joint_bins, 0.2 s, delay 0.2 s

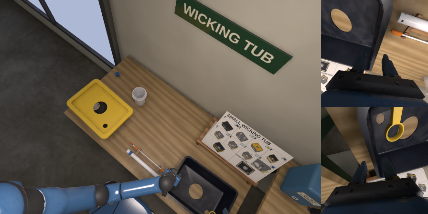R joints 40 16 76 22 -78 -42, 525 -477 851, 42 14 -90, -4 99 13, 46. L joints -42 16 77 -13 -70 48, 512 -108 853, 43 -10 -90, -4 99 -13, 46. Torso joints 750. Base. Camera 339 -33 2045, 35 20 -91, 62 -78 6

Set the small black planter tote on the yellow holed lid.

127 129 123 128 131 127 123 129 130 123 128 131 128 124 128 128 128 128
